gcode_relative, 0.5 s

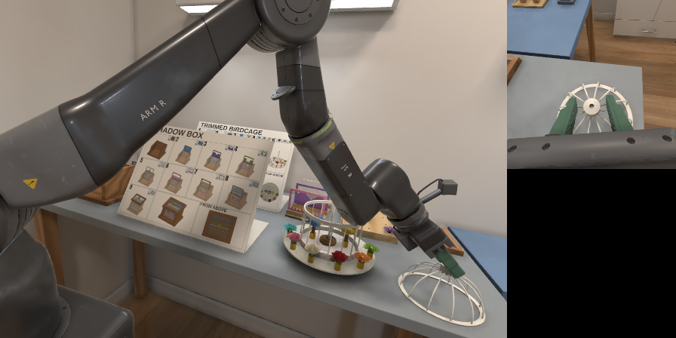R 464 -638 882, 13 -72 -68, -99 -17 0, 42. Base. Camera -93 -362 1162, 93 26 -25, 29 -95 9

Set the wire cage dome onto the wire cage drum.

G91 G1 X0.2 Y-0.3 Z0.0 A0.1 B0.1 C0.0 S0.0
